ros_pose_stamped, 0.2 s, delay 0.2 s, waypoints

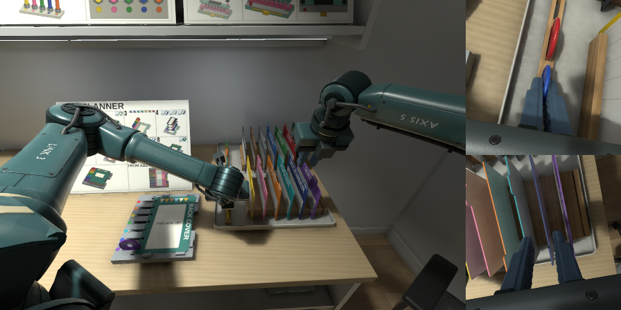R 556 65 187, 30 16 -94, 50 -87 1, 23. L 478 257 38, 52 29 -81, 50 -87 0, 4. Base. Head 28 35. Camera 107 41 492, 72 38 -57, 47 -88 0
right_pose: {position: {x: 0.5565, y: 0.0648, z: 0.1867}, orientation: {x: -0.951, y: -0.255, z: -0.167, w: 0.041}}
right_gripper: {position: 0.0226}
left_pose: {position: {x: 0.4782, y: 0.2566, z: 0.0379}, orientation: {x: -0.917, y: -0.247, z: -0.302, w: 0.079}}
left_gripper: {position: 0.0040}
base: {forward: 0.0000, left: 0.0000, turn_left: 0.000}
head: {pan: 0.488, tilt: 0.612}

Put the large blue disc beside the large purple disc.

right_pose: {position: {x: 0.5564, y: 0.0648, z: 0.1867}, orientation: {x: -0.951, y: -0.255, z: -0.167, w: 0.041}}
left_pose: {position: {x: 0.4783, y: 0.2566, z: 0.0593}, orientation: {x: -0.917, y: -0.247, z: -0.302, w: 0.078}}
left_gripper: {position: 0.0000}
base: {forward: -0.0005, left: 0.0002, turn_left: 0.000}
head: {pan: 0.486, tilt: 0.613}
